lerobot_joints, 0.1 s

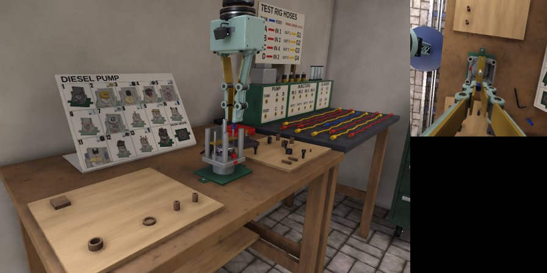R joints 10 20 122 0 38 -101, 608 -104 159, 0 0 -100, 100 2 0, 12. Torso joints 50. Camera 141 435 283, 71 -65 -26, -68 -74 1
{"j1.pos": 10.2, "j2.pos": 20.3, "j3.pos": 122.3, "j4.pos": 0.0, "j5.pos": 37.6, "j6.pos": -101.5, "grip.pos": 7, "t1.pos": 49.9}

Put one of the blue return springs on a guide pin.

{"j1.pos": 10.2, "j2.pos": 20.6, "j3.pos": 122.6, "j4.pos": 0.0, "j5.pos": 37.0, "j6.pos": -101.5, "grip.pos": 4, "t1.pos": 49.9}
